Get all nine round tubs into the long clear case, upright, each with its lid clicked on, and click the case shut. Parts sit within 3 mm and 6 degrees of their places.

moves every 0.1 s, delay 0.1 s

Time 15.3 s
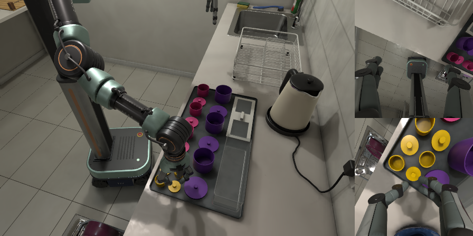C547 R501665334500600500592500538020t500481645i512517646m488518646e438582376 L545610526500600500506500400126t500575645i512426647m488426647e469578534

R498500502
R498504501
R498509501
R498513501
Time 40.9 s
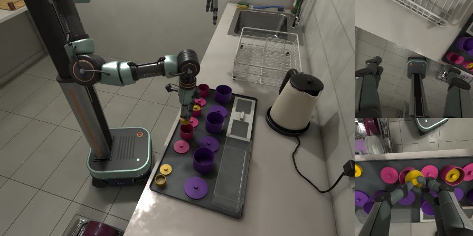C547 R514656404500600500531500595001t500490645i512514647m488504645e434604402 L545610526500600500506500400126t500575645i512426647m488426647e469577533

R518498551
R518498551
R518499550i500490497
R518500549
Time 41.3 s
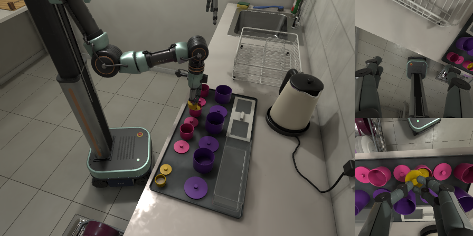C547 R522656426500600500530500595001t500490645i512514647m488504645e443607423 L545610526500600500506500400126t500575645i512426647m488426647e469577533

R518501549
R517501549
R516501546
R515501541
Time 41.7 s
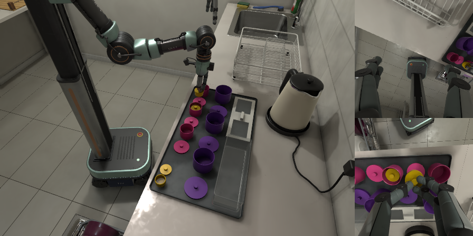C547 R530657447500600500530500595001t500490645i512513648m488504645e451604441 L545610526500600500506500400126t500575645i512426647m488426647e469578533

R511501533
R508501525
R505501517
R503500510
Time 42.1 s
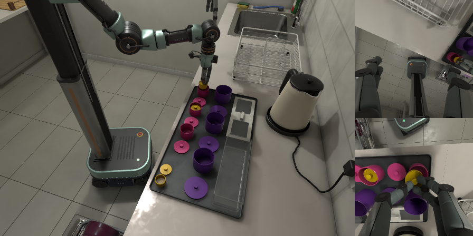C547 R535658459500600499530500595001t500490645i512513648m488504645e455600449 L545610526500600500506500400126t500575645i512426647m488426647e469578533

hold
hold
hold
hold
hold
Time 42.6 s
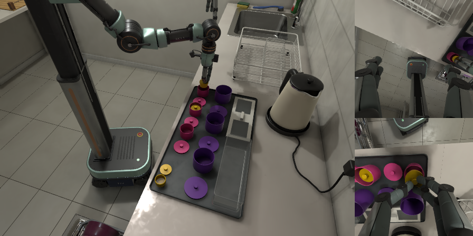C547 R535658460500600500530500595001t500490645i512513648m488504645e456600450 L545610526500600500506500400126t500575645i512426647m488426647e469578533

R499499499
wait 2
Rt500505498i500490496
hold
Rm500498499
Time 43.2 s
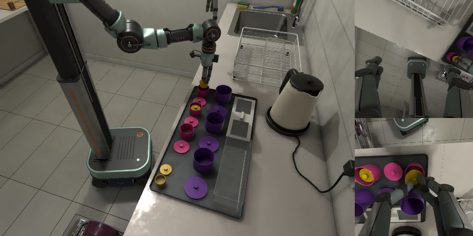C547 R535658460500600500530500595002t500490645i512513647m488504645e456600450 L545610526500600500506500400126t500575645i512426647m488426647e469578533

hold
hold
Rm500499499
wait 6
R499501500500499501500
R499504500
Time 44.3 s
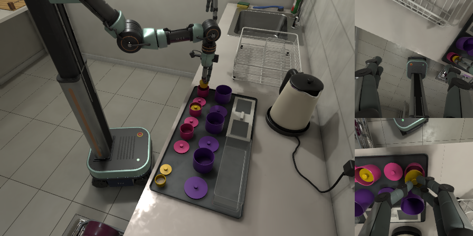C547 R535658460500600500530500595000t500490645i512513647m488502643e456600450 L545610526500600500506500400126t500575645i512426647m488426647e469578533

R499508500501500501500
R499512500
R499515500
R499516500
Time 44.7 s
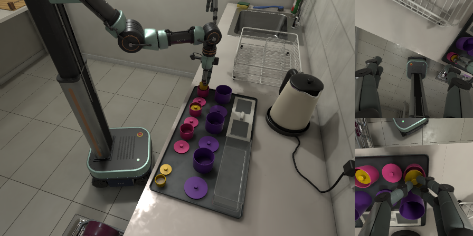C547 R536663460499600501530500595000t500490645i512513647m488502643e457599449 L545610526500600500506500400126t500575645i512426647m488426647e469578533

R499513501
R498510501
R498506500
R499503500
